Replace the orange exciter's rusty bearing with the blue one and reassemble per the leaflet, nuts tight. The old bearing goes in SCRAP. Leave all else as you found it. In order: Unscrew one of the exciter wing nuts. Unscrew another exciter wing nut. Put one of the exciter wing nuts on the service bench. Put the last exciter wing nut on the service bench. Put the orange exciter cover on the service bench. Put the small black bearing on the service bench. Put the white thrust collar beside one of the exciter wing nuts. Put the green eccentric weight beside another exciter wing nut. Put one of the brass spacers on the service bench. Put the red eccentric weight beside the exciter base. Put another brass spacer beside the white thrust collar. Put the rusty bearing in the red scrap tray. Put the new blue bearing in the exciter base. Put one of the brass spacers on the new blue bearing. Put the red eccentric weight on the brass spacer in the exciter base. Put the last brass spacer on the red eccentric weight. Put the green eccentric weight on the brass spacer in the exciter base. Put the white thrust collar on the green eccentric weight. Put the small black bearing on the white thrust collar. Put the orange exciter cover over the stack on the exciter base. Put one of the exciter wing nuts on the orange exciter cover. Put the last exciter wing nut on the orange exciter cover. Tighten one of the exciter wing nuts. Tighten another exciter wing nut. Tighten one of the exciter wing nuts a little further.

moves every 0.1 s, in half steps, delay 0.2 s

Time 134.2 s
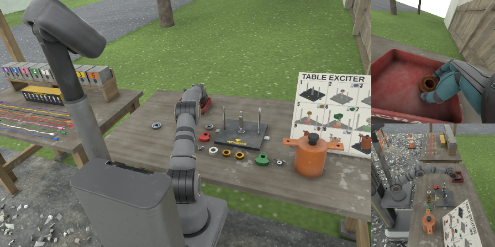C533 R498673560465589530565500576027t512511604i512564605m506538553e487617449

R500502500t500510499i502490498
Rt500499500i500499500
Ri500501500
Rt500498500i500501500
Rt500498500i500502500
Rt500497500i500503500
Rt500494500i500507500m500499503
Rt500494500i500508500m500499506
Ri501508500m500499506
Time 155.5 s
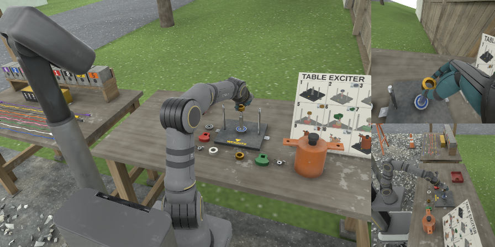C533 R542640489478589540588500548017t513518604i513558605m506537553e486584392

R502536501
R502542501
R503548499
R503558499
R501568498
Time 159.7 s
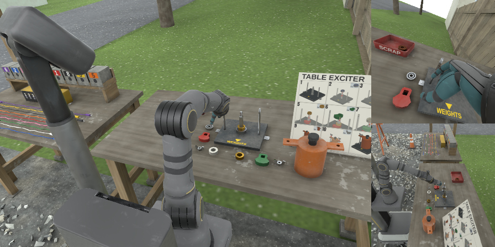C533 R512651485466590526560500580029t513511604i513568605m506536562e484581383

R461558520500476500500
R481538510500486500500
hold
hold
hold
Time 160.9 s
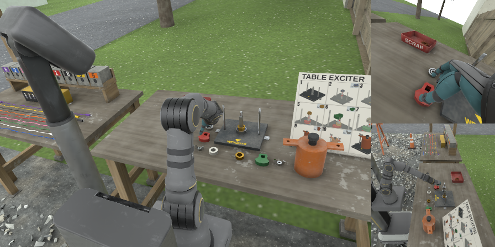C533 R500663490462591518543500590039t513505606i514576607m504537575e486584392

Rt500495499m501522502
hold
hold
R503506499t500505501i500493501m500496499
R503514499
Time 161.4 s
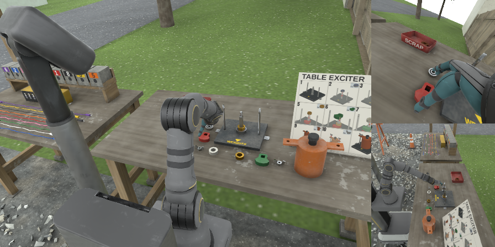C533 R500663490462591518543500590080t513490603i520589604m505589606e486584392

R503522497501500498500t500507501i500494500m500496500
R503524497t500505500i500497500m500494500
R503526497t500507501m500496500
R501526496t500502500m500498500
R503526499m500499500
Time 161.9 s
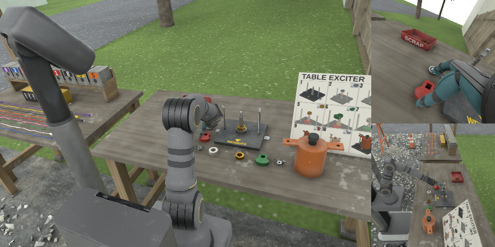C533 R501667490462591518543500590071t513498604i520580605m505582605e487585393

R503524499
R503524499
R503524499
R500518500
hold
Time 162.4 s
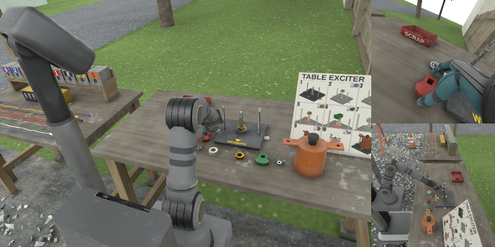C533 R501672489462591518543500590068t513499605i520580606m505581605e488586395

hold
hold
hold
Rt500505500i500496500m500495500
hold
Rt500505500i500496500m500495500
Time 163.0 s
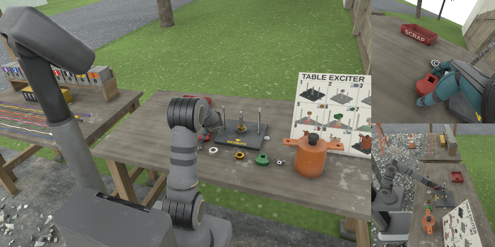C533 R501674489462591518543500590068t513499605i520580606m505580605e489586396

Rt499505500i500496500m500495500
Rt499505500i500496500m500495500
Rt500504500i500496500m500495500
Rt500499500i500496500m500495501
Ri500501500m500495500
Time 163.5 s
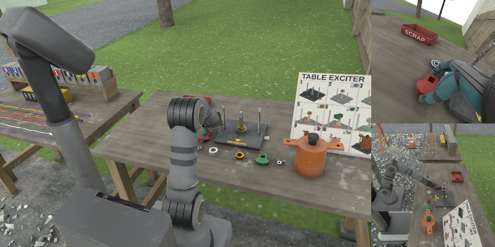C533 R501674489462591518543500590054t513506605i520573605m505573605e489586396

Rt500509500i500497500m500497500
Rt501520498i500492500m500494499
Rt502528495i499488499m499490498
Rt502525496m499489498
Rt502525495i499486498m499486497
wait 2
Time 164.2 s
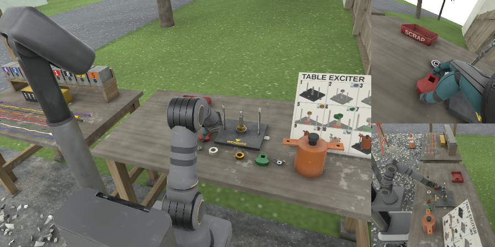C533 R501674489462591518543500590049t513509605i520571605m505571605e489586396

R501480498
R504458495
R512430479
R528412463
R551404455
R574402455
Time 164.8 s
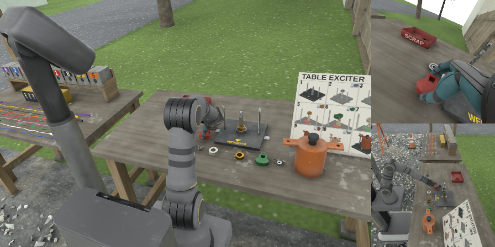C533 R502667488462591518543500590049t513509605i520571605m505571605e488585393

R594406464
R610412474
R618422486500498500500
R622430498
R617446511
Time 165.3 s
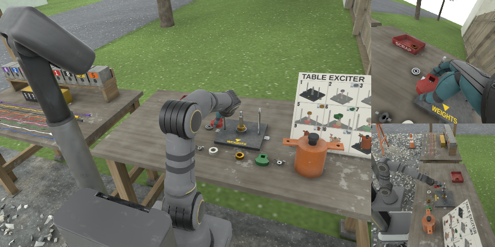C533 R518648480462591518543500590049t513509604i520570605m505571605e487582384

R606462524
R581482534
R554498539
R528504529
hold
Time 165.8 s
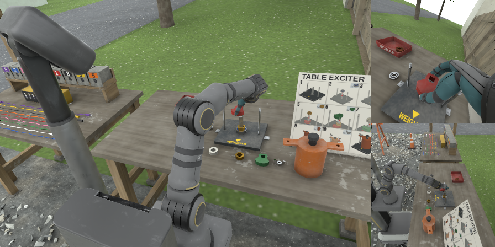C533 R540639484462591518542500591049t513509604i520570605m505571605e496587395

R502500505
hold
hold
R498508499
R498520499
R498530499e497502508
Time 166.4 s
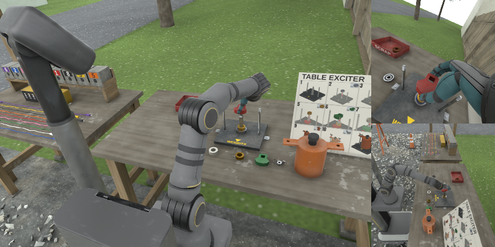C533 R541640487462591518542500591049t513509604i520570605m505571605e497588397

R501534498
R501542498
R501548498
R500558500
R500562500
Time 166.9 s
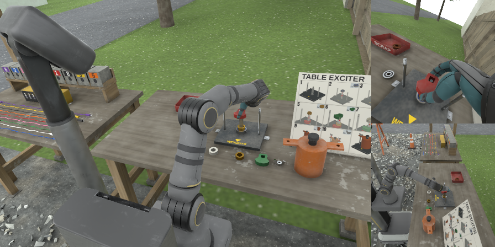C533 R541647486462591518542499591049t513509604i520570605m505571605e497589398

R500558500
R502550501
R500540500t501526495i499488499m500488498
R500530500
R501518498
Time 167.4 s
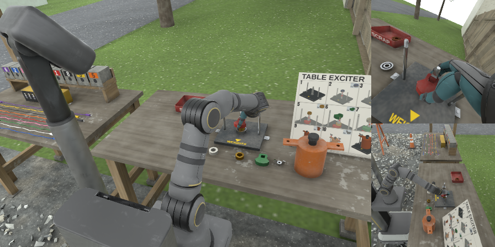C533 R541659486462591518542500591049t513508604i520570605m505570605e500591400

hold
R502502501
hold
hold
hold
R500502500t501513499i500494500m500494499
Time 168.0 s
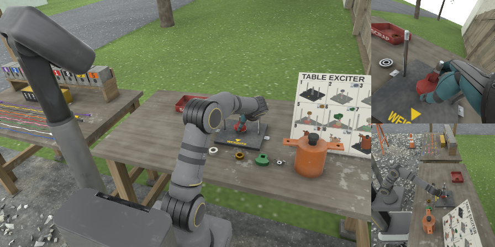C533 R541662486462591518542500591049t512509604i519570605m505571605e500591400

Rt499500500i500500501m500499500
Rt500499500i500501500m500501500
Rt500499500i500501500m500502500
Rt500499500i500502500m500502500
Rt500498500i500503500m500503500
Rt500494500i500506500m500505500
Rt500495500i500503500m500503500
Rt500498500
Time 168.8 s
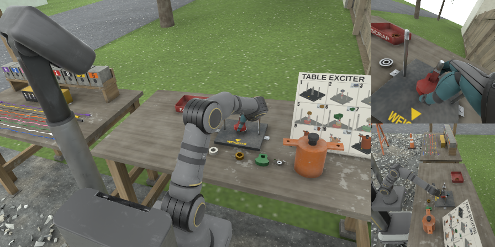C533 R541662486462591518542500591055t512505604i520574606m505574605e500591400

hold
R502488501t501499500i500502500m500502500
R502468501
R502440501
R501414498t500499500
